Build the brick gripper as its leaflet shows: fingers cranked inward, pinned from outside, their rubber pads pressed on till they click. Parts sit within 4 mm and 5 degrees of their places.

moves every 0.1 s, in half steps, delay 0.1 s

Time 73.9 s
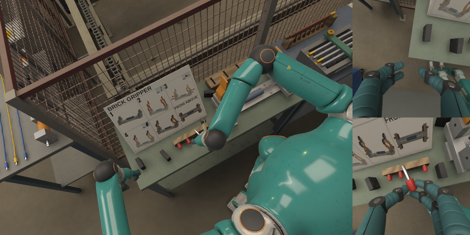C565 R498722323480592534594509531004t500488645i512515647m488504645e553647361 L422726280500600500584500555029t500524645i512477646m488477646e454661212

R502394504504482494500t500512495i500486495m500496499
R511396509504480494500m500497499
R530408524504478494500i500486494
R551426541506476494500
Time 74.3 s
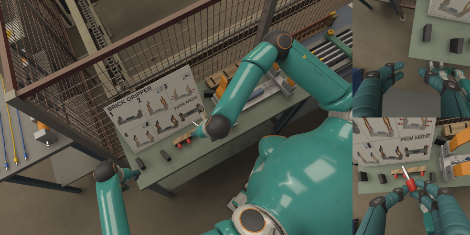C565 R501700326479592533589504546004t500488645i512515647m488504645e561635364 L422726279500600500584500555029t500524645i512477646m488477646e454661212

R568452556506476496500t500514494i500484494m500495498
R578478563504480496500t500513494i500485494m500496498
R583494567504482494500t500515493i500484493m500495497
R583500567506482494500t500516492i500482492m500494497e592502556
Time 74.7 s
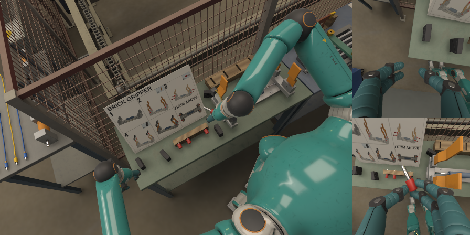C565 R518693339476591533580499560004t500488645i512515647m488503645e580632378 L422726279500600500584500555029t500524645i512477646m488477646e454661212

R583500567506482496500t500517492m500493497e602504551
R585500566504482496500t500515493i500483492m500496498e611512547
R585500566504482496500t500513494i500485493m500498499e617514536
R585500566506482496500t500512495i500485494m500499500
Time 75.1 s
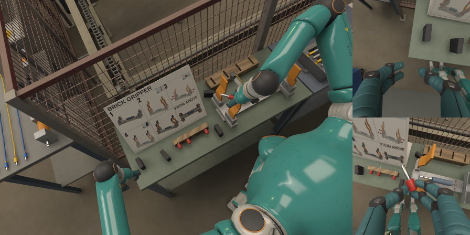C565 R536693354474591533570495571004t500488645i512515646m488503645e605634388 L422725280500600501584500555029t500524645i512477646m488477646e454661212

R585504566506482494500
R585496568506482496500
R585500568506484496500
R581500565506484498500
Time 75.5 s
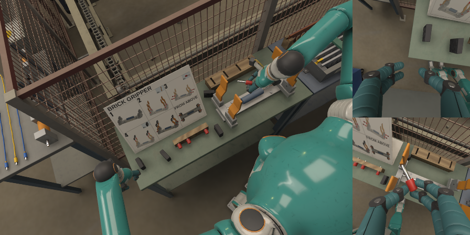C565 R555693369472591532560490579004t500488645i512515646m488504645e635641390 L422726279500600500584500555029t500524645i512477646m488477646e454661212

R564500550506486498500e605542483
R546500535504490498500e563546490
R536500532504492496500e549534489
R536498530504494498500e554512474
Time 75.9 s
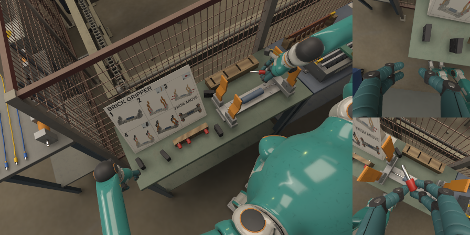C565 R565693377471590532553487584004t500488645i512515646m488504645e650648387 L422726279500600500584500555029t500524645i512477646m488477646e454661212

R544500535504492498500
R564498550506486498500
R580500563506484498500
R587498568506482500500
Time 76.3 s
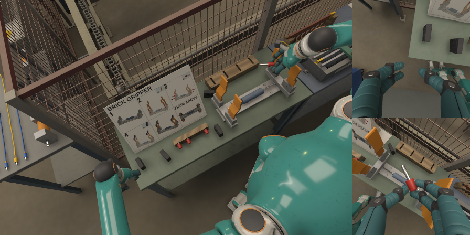C565 R579693389469590532544483588004t500488645i512515646m488504645e672646370 L422726280500600500584500555029t500524645i512477646m488477646e454661212

R587498568508482499500e571486395
R587498566508482497500e550496412
R587500566508480497500e535502429
R587504566508480497500
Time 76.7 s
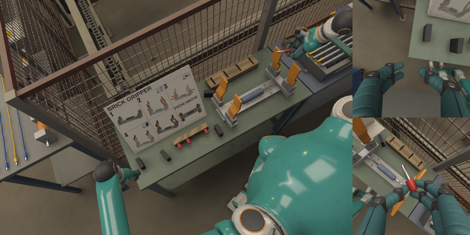C565 R598693404465588531531479593004t500488645i512515646m488504645e685645350 L422726279500600500584500555029t500524645i512477646m488477646e454661212

R585512564508480497500
R576536559508478497500
R562560550508476497500t500511495i500484493m500499500
R542582533508476497500t500512495i500483493
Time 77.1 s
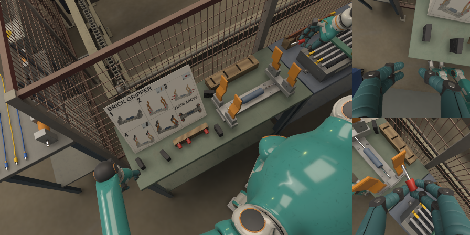C565 R612699415461587530517475595004t500488645i512515646m488504645e687646344 L422726279500600500584500555029t500524645i512477646m488477646e454661212

R523598516508478499500t500514494i500482492m500497499
R508606505508482499500t500516492i500480491m500495498
R504608500508482499500t500517492e496514524
R502604498508482499500i500479491m500495498
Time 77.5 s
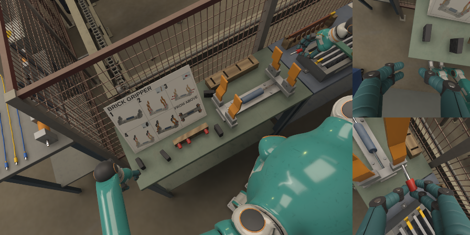C565 R617724419456585527500469595004t500488645i512515646m488503645e687648347 L422726279500600500584500555029t500524645i512477646m488477646e454661212

R498594504506484500500i500479490
R493574511504490500500
R485554515502494500500
R481538517t500516493i500480491m500497499
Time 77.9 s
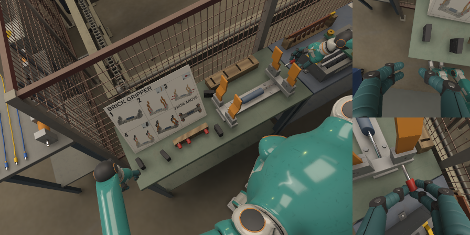C565 R615740421453584526492466594003t500488645i512515646m488503645e684651357 L422726279500600500584500555029t500524645i512477646m488477646e454661212

R481526517t500512495i500483493m500500501
hold
R498502502
Rm500499499
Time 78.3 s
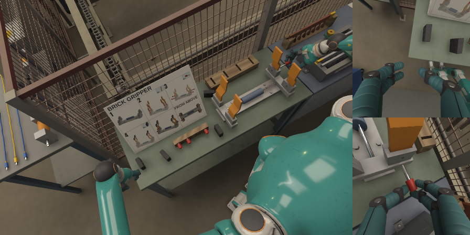C565 R612744423453584526492466594004t500488645i512515646m488504646e681651361 L422726280500600500584500555029t500524645i512477646m488477646e454661212

hold
hold
R498500500
R494502500
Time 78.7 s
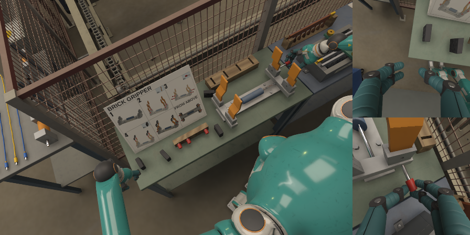C565 R612744423453584526492466594004t500488645i512515646m488504645e681651361 L422726279500600500584500555029t500524645i512477646m488477646e454661212

R490504501498502502500
R490504501
R490504501500502502500
R490506499500502504500
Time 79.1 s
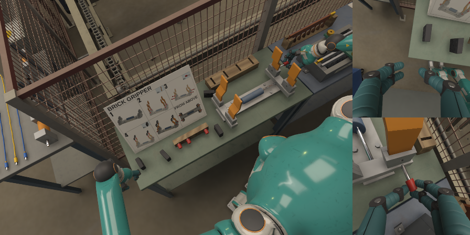C565 R610745423452584526493467594004t500488645i512515646m488504645e680652363 L422726279500600500584500555029t500524645i512477646m488477646e454661212

R490506499
R490502497
R490500495
R490500495m500500501
